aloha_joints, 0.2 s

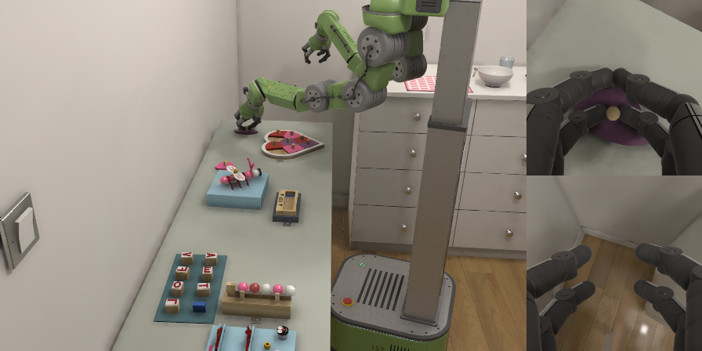R joints 35 -10 68 67 20 -105 140, 507 -559 213, 37 -53 -77, -82 -57 0, 35, tips 18 -26 146, 18 26 146, -18 26 147, -18 -26 147. L joints -26 18 43 26 32 -58 80, 664 -147 36, 45 -46 -76, -71 -70 0, 0, tips 18 5 147, 18 -8 146, -18 -13 146, -18 12 146. Torso joints 662. Base. Camera -197 1839 899, 33 -83 -45, -93 -36 -1
[-0.454, 0.321, 0.753, 0.452, 0.557, -1.019, 1.394, 0.00, 0.018, 0.005, 0.147, 0.018, -0.008, 0.146, -0.018, -0.013, 0.146, -0.018, 0.012, 0.146, 0.602, -0.178, 1.184, 1.173, 0.349, -1.829, 2.443, 0.28, 0.018, -0.026, 0.146, 0.018, 0.026, 0.146, -0.018, 0.026, 0.147, -0.018, -0.026, 0.147, 0.662, 0.000, 0.000, 0.000]

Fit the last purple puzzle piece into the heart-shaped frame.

[-0.454, 0.320, 0.757, 0.452, 0.558, -1.024, 1.397, 0.00, 0.018, 0.002, 0.145, 0.018, -0.004, 0.144, -0.018, -0.009, 0.144, -0.018, 0.009, 0.144, 0.602, -0.178, 1.184, 1.173, 0.349, -1.829, 2.443, 0.28, 0.018, -0.026, 0.146, 0.018, 0.026, 0.146, -0.018, 0.026, 0.147, -0.018, -0.026, 0.147, 0.662, 0.000, 0.000, 0.000]
